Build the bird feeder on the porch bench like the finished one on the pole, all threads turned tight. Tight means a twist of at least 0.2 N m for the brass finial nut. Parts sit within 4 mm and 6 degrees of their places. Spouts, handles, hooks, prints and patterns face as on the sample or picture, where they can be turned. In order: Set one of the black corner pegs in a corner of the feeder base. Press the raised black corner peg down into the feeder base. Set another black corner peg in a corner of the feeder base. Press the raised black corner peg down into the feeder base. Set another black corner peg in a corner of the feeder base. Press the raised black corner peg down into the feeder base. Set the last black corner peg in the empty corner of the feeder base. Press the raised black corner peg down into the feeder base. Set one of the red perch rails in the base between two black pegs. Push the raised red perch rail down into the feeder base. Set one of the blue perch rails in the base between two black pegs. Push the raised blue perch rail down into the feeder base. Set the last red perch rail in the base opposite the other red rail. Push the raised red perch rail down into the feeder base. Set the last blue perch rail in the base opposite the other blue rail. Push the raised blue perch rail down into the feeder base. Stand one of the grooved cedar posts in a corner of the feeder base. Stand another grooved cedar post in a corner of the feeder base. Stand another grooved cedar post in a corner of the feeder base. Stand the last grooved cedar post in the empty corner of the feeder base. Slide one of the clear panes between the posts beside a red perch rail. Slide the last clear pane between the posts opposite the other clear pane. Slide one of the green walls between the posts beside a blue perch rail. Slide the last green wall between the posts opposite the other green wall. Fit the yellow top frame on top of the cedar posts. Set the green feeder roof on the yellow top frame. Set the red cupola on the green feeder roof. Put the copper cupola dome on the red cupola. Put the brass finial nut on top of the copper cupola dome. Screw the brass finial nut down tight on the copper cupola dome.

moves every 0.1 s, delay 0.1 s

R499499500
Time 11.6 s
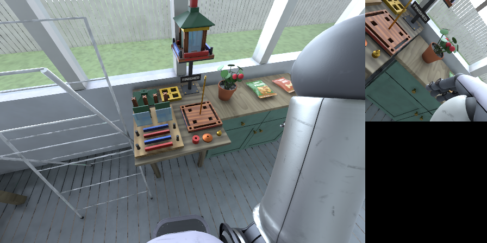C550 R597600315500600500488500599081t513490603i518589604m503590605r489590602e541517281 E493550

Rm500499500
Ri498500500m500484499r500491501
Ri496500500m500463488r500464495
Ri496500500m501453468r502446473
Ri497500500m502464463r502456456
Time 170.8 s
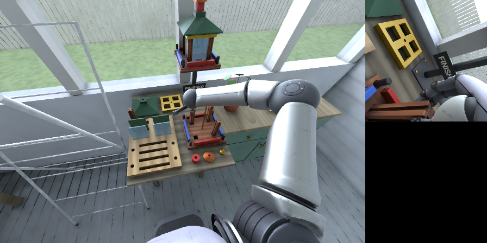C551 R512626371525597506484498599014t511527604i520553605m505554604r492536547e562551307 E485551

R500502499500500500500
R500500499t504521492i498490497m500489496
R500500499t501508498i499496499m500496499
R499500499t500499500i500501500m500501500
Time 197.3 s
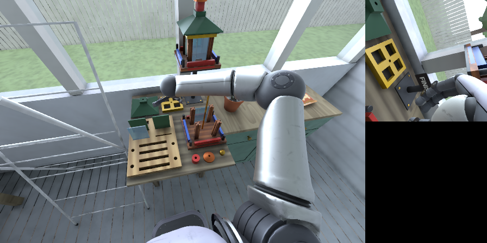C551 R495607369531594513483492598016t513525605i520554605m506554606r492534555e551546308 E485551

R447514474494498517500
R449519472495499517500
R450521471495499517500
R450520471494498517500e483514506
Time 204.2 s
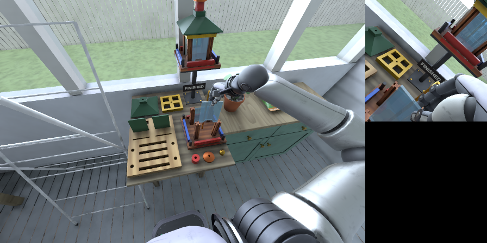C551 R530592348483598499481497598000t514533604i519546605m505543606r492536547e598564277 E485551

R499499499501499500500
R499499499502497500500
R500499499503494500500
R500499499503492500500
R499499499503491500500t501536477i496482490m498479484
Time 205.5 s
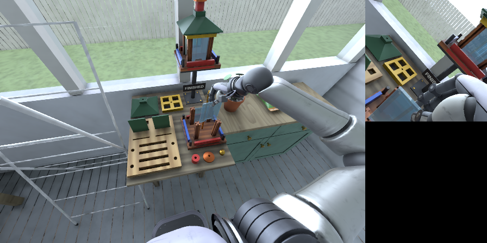C551 R530592348483598503465491593000t513533604i520545605m505543606r492536547e599567275 E485551

Ri496483491m498479484
R499500498500502499500
R499500498499504499500
R499500497499505499500
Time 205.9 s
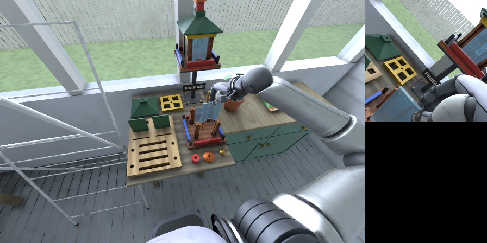C551 R530592348483599503466492594000t513533604i519545605m505543605r492536547e599567275 E485551

R499500497498505499500
R499501497499505499500
R499501498499504499500
R499501498
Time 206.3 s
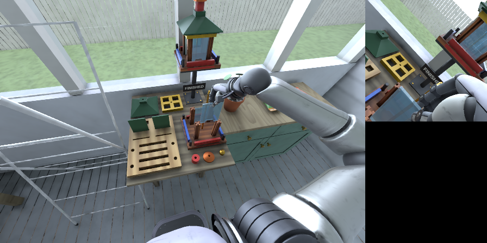C551 R530593347485599502472493596000t513533604i519545605m505543605r492536547e599566275 E485551

R499501499
R499502499
hold
R499502500
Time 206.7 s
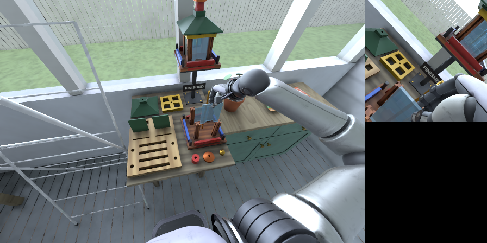C551 R530593347485599502473494596000t513533604i519545605m505543605r492536547e599566275 E485551

R499503500
R499505499
R500505499
hold
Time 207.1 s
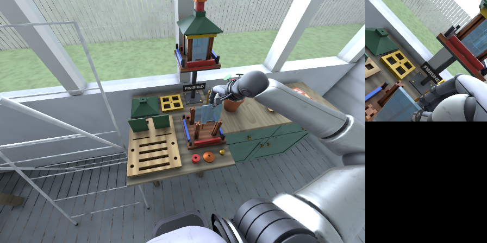C551 R530594347485599502473494596000t513533604i519545605m505543605r492536547e599566275 E485551

hold
R499499500
hold
hold
hold
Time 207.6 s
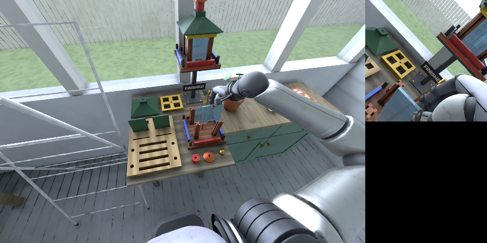C551 R530595347485599502473494596000t513533604i519545605m505543605r492536547e599567275 E485551

hold
hold
R499496500
R499492500
R499489500
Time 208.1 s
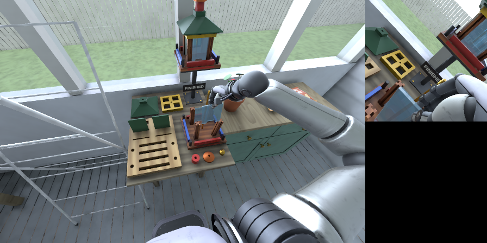C551 R530594347485599502473494596000t513533604i519545605m505543605r492536547e599566275 E485551

R499489499
hold
hold
hold
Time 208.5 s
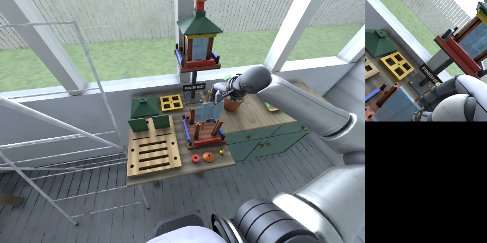C551 R530591347485599502473494596000t513533604i519545605m505543605r492536547e599566276 E485551

hold
R499500500t501536478m498478484
R501501501499499501500
R502503502498498502500
R503504503497498503500
R502504503
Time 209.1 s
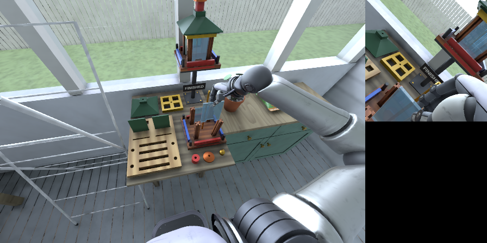C551 R531592348483599500472495596000t513533604i519545605m505543605r492536547e599566275 E485551

R500504501
R499504500
R499503499
R499503499
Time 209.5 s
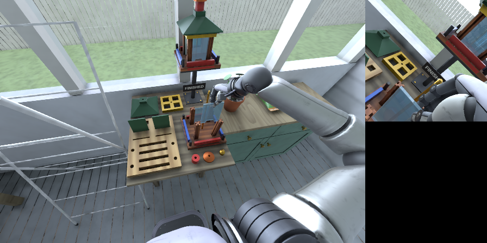C551 R531594348482598499471496596000t513533604i519545605m505543605r492536547e599566275 E485551

R499504499
R499504500
hold
hold
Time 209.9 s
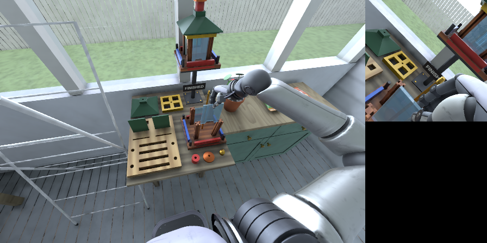C551 R531595348482598499471496596000t513533604i519545605m505543605r492536547e599567275 E485551

hold
R498505499
R498514499500499501500
R498527499
R498537500500498500500
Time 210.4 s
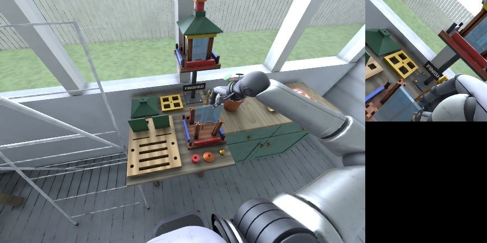C551 R531597348482598499471496596000t513533604i519545605m505543605r492536547e600567275 E485551

R497545500500498500500
R496548500500497500500
R496545499
R497538499501498500500
